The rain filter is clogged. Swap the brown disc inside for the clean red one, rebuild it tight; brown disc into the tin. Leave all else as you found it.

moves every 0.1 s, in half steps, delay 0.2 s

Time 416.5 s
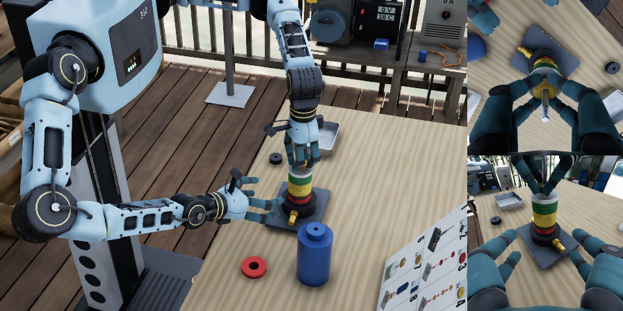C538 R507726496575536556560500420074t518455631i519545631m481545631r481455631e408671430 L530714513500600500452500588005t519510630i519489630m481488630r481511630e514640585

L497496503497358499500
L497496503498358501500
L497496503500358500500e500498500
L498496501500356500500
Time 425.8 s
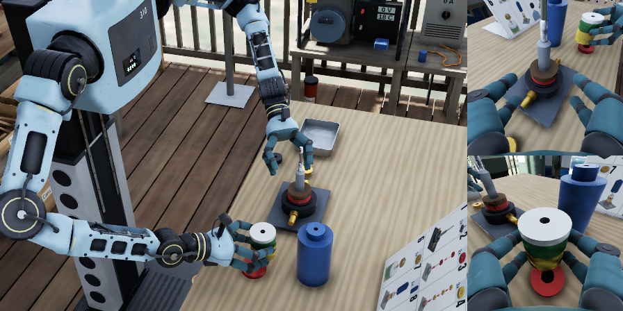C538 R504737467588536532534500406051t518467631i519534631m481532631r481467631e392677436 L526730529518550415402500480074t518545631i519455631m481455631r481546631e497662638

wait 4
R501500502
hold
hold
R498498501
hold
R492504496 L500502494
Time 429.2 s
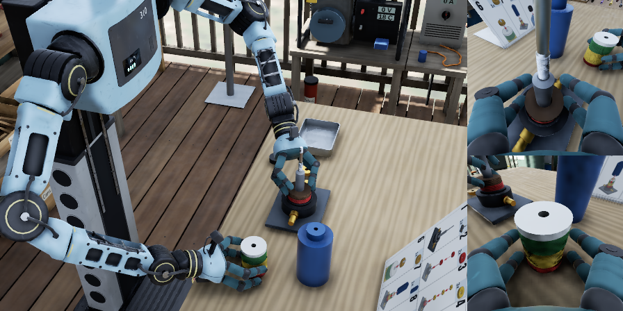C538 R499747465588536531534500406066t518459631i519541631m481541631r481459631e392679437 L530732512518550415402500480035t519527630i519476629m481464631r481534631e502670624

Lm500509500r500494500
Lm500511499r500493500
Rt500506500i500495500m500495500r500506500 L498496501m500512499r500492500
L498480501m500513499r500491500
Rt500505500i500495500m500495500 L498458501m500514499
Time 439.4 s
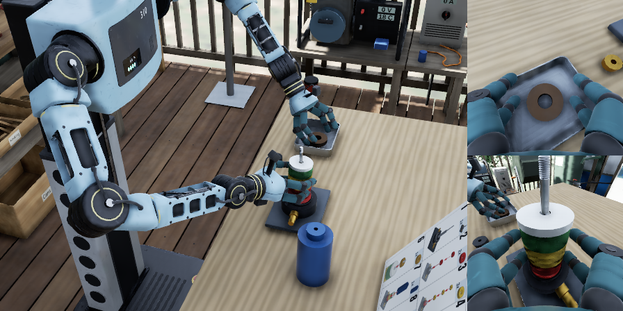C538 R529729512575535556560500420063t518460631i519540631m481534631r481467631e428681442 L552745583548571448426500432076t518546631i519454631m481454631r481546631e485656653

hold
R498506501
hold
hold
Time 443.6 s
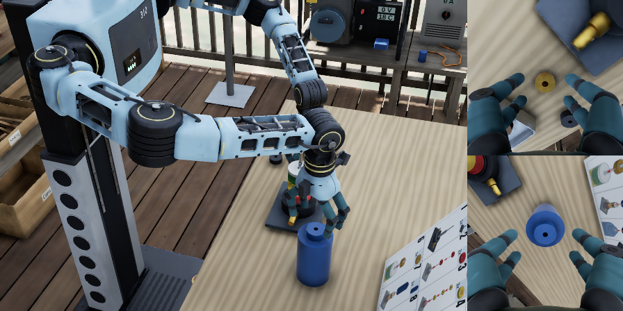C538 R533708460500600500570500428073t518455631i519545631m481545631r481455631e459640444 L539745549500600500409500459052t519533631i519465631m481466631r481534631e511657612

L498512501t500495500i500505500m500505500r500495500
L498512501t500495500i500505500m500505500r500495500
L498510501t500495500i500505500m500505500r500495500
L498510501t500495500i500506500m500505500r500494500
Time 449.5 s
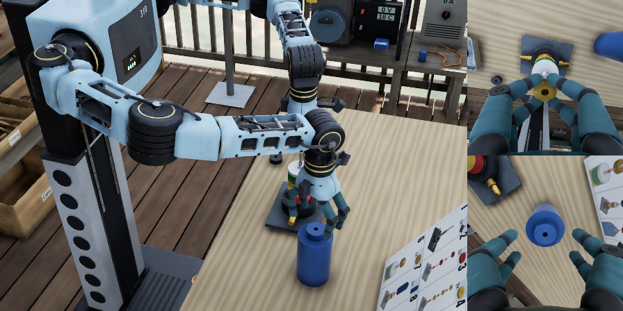C538 R533708460500600500570500428073t518455631i519545631m481545631r481455631e459639444 L530701513500600500482500402005t519510630i519489630m481488630r481511630e514641587

L498554501i502514494m502513495r502486494
L498548501i502514494m502513495r502486494
L496538501t498493497i502514494m502513495r502486494
L496530501i502514494m502513494r502486494
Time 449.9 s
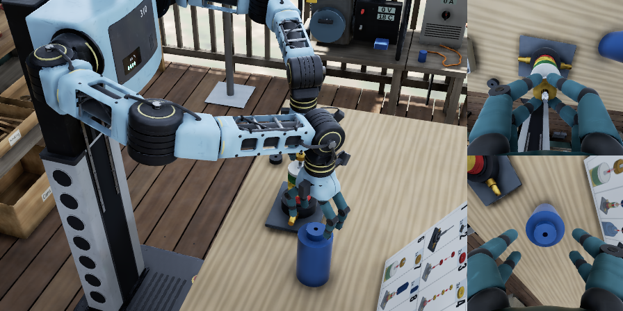C538 R533708460500600500570500428073t518455631i519545631m481545631r481455631e459639444 L530710513500600500482500402005t519510630i519489630m481488630r481511630e514645587

L498524501500504500500i502514494m502513494r502486494
L498516501500522500500i502514494m502513494r502486494
L498506501500546500500i502514494m502513494r502486494e501496502
L497504503500582500500i502514494m502513494r502486494
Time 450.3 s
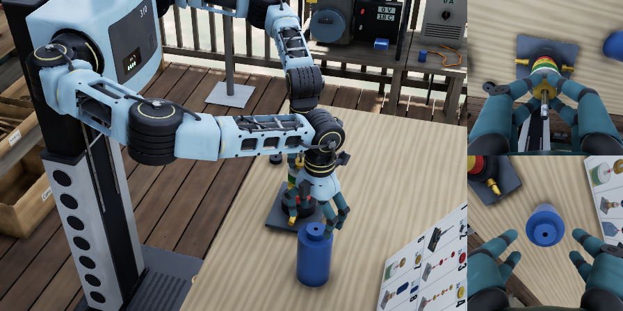C538 R533708460500600500570500428073t518455631i519545631m481545631r481455631e459639444 L530714513500600500478500402005t519510630i519489630m481488630r481511630e513647586

L499504503500614500500i502514494m502512494r502486493
R498500501 L498504501500636500500i502514494m502512494r502486493e501492497
L498504501500646500500i502514494m502512495r502486494
L498504501500650500500i502514494m502512495r502486494
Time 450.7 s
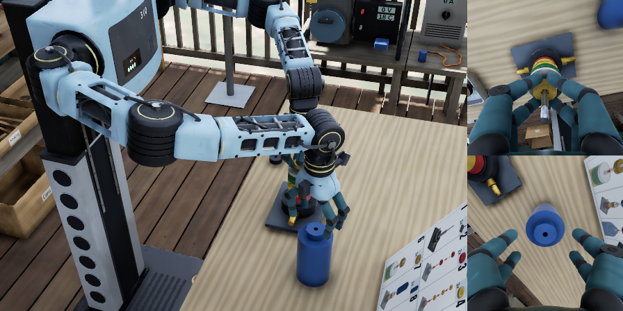C538 R533708460500600500570500428073t518455631i519545631m481545631r481455631e459640444 L530714513500600500428500431005t519510630i519489630m481489630r481511630e513646586

L498502501500650500500i502514494m502512494r502486494
L498502501500650500500i502514494m502513494r502486494e501494497
L498504501502650499500i502514494m502513494r502486494
L498502501502650499500i502514494m502512495r502486494
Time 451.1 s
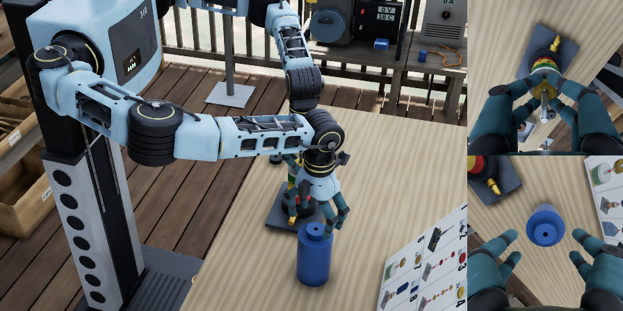C538 R533709460500600500570500428073t518455631i519545631m481545631r481455631e459640444 L530714513500600500400500501005t519510630i519489630m481488630r481511630e514646586

L498504501502652499500i502514494m502512495r502486494
L498504501501652502500i502514494m502512495r502486494e499496498
L498504501501650502500i502514494m502512495r502486494
L498502501500650500500i502514494m502512495r502486494
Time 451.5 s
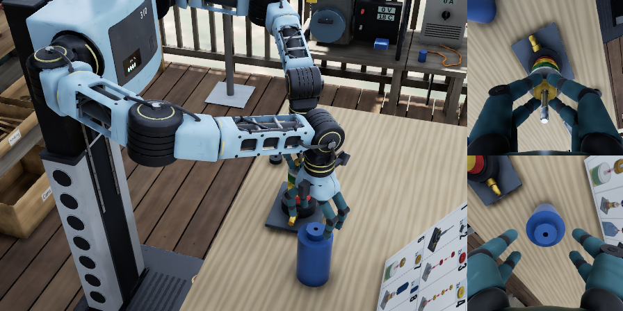C538 R533708460500600500570500428073t518455631i519545631m481545631r481455631e459640444 L530714513500600500447500585005t519510630i519489630m481488630r481511630e514645586

L496502501500650500500i502514494m502512495r502486494
L496504499500650500500i502514494m502512495r502486494e500498494
L496504499502650499500i502514494m502512495r502486494
L496502499502652499500i502513494m502512495r502486494
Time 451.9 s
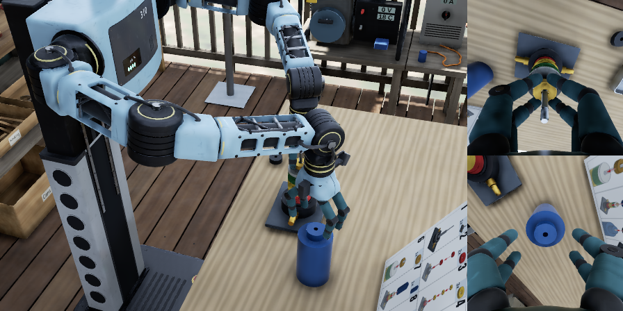C538 R533709460500600500570500428073t518455631i519545631m481545631r481455631e459640444 L530714513500600500532500595005t519510630i519489630m481488630r481511630e514644586

L496502499500652500500i502513494m502512495r502486494e501494496
L496504499500650500500i502513495m502512495r502486494
L496502501500650500500i502513495m502512495r502486494
L496502499500650500500i502513495m502512495r502485494
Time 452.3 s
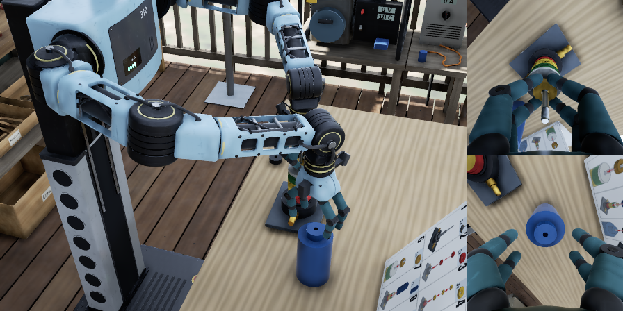C538 R533709460500600500570500428073t518455631i519545631m481545631r481455631e459640444 L530714513500600500594500534005t519510630i519489630m481489629r481511630e514643586

L496504499500650500500i502513494m502512495r502485493e499500498
L496504499500648500500i502513494m502512495r502485493
L496504499500642500500i502513494m502511495r502485493
L496504499500616500500i502513494m502512495r502486493
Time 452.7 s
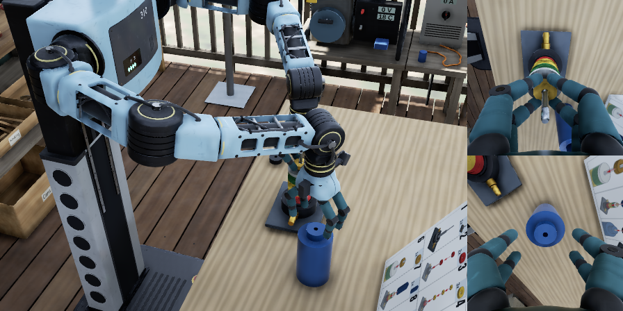C538 R533708460500600500570500428073t518455631i519545631m481545631r481455631e459639444 L530714513500600500586500449005t519510630i519489630m481489629r481511630e514643586

L494502500500586500500i503513494m502512495r502486493
L494502502500550500500i503513494m503512495r502486494e501494502
L494502502500524500500i503513494m503512495r503486494
Li503513494m503512495r503486494
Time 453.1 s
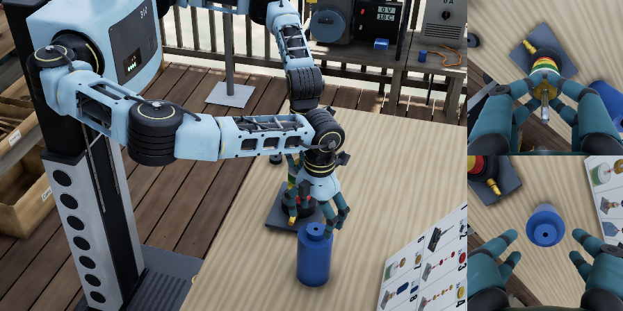C538 R533709460500600500570500428073t518455631i519545631m481545631r481455631e459640444 L530714513500600500545500411005t519510630i519489630m481489630r481511630e514643586

Li503513494m503512495r503486494
Li503513494m503511495r503486494
L498500501i503513494m503511495r503486494
Li503513494m503511495r503486493
Li503513494m503512495r503486493
Li503513494m503512495r503486494
Lt499494497i502511495m502510496r502488495
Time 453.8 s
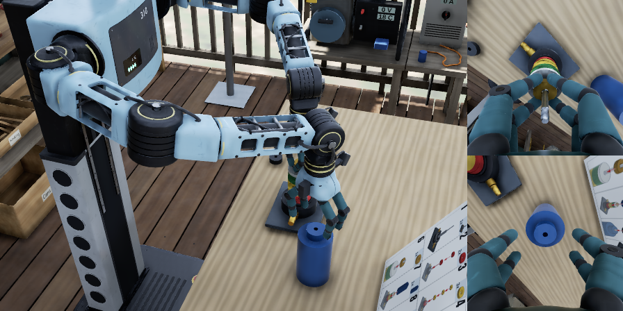C538 R533709460500600500570500428073t518455631i519545631m481545631r481455631e459640444 L530714513500600500542500409005t519510630i519489630m481489630r481511630e514643586

L496502501500496500500t499497499i501505498m501504498r501495498
L494504502500492500500t500501500i500499500m500499500r500501500
L494504500500490500500t500503500i500497500m500497500r500503500
L494504500500490500500t500504500i500496500m500496500r500504500
L496502499500476500500t499509500i500491500m500491500r500508500
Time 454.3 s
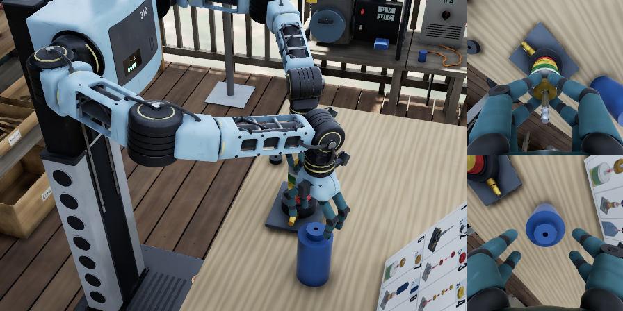C538 R533709460500600500570500428073t518455631i519545631m481545631r481455631e459640444 L530714513500600500545500411009t519512630i519487630m481487630r481513630e514643586

L496502499500458500500t499510501i500491500m500491501r500509500
L498500501500424500500t499509500m500495501
L499500503500392500500t500503501i500498501r500502501e500500500
L501500502500368500500t500499500
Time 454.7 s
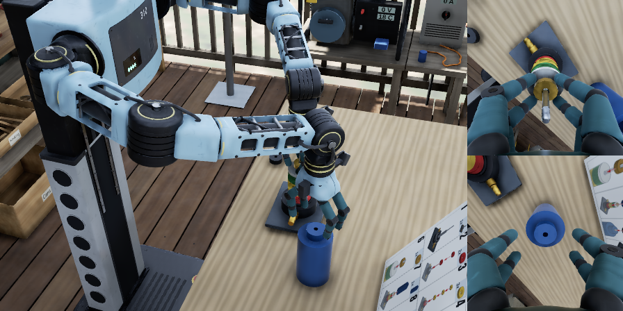C538 R533709460500600500570500428073t518455631i519545631m481545631r481455631e459640444 L530715513500600500564500423028t519522631i519478631m481479630r481522630e514643586

L498500501500358500500i500501500
L498500501500354500500i500501500e499502498
L498498501499352498500t500499500
L499498503499352498500
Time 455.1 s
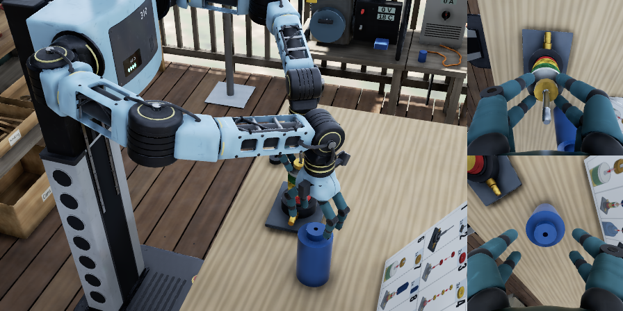C538 R533709460500600500570500428073t518455631i519545631m481545631r481455631e459640444 L530715513500600500600500494027t519522631i519478631m481478631r481521631e514644586

L499500503500352500500e500498500
L499500503498352501500
L498500501498352501500
L498500501500352500500
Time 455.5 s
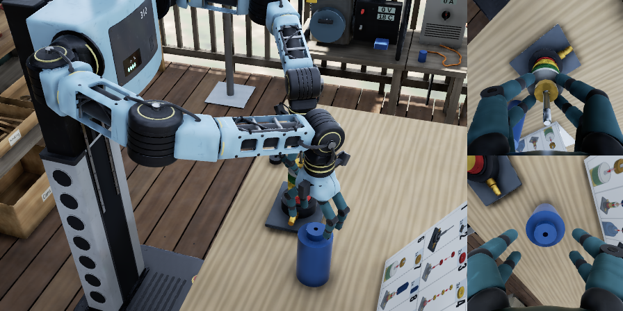C538 R533709460500600500570500428073t518455631i519545631m481545631r481455631e459640444 L530715513500600500568500573026t519521631i519479631m481479631r481521631e514643586

L498500501500352500500e499506496
L498500501500352500500
L498498501498352501500e501498502
L498500501498352501500
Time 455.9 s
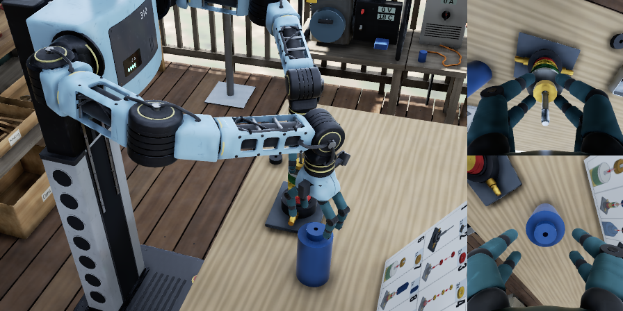C538 R533708460500600500570500428073t518455631i519545631m481545631r481455631e459640444 L530715513500600501486500599026t519521631i519479631m481479631r481521631e514644586

L499500503499352498500
L498500501500352500500
L498500501500352500500e499502498
L498500501500352500500
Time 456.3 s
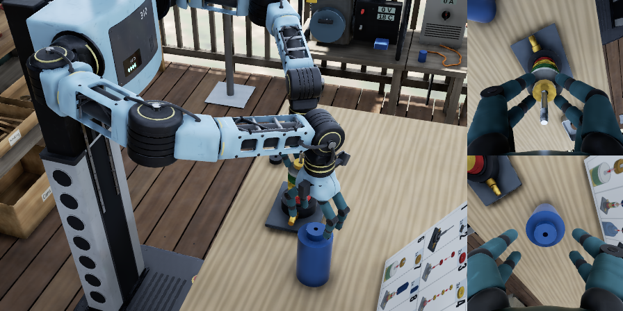C538 R533709460500600500570500428073t518455631i519545631m481545631r481455631e459640444 L530714513500600500415500552026t519521631i519479631m481479631r481521631e514645586

L498498501499354498500
L499500503499354498500e500504500
L499500503499352498500
L498500501500354500500
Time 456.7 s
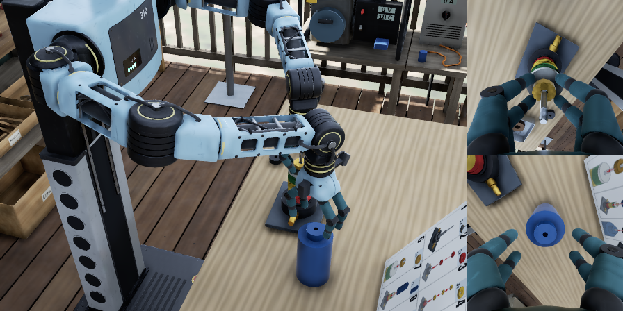C538 R533709460500600500570500428073t518455631i519545631m481545631r481455631e459640444 L530714513500600500405500468026t519521631i519479631m481479631r481521631e514646586

L498498501500358500500e499502503
L498500501500382500500
L498500501499410498500
L498500501499446498500
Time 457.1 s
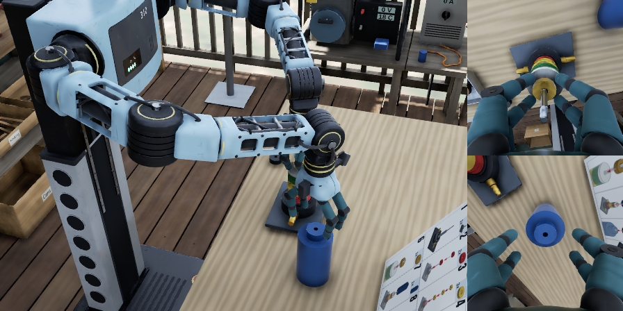C538 R533709460500600500570500428073t518455631i519545631m481545631r481455631e459640444 L530714513500600500460500408026t519521631i519479631m481479631r481521631e513646586

hold
L496500501500492500500
hold
hold
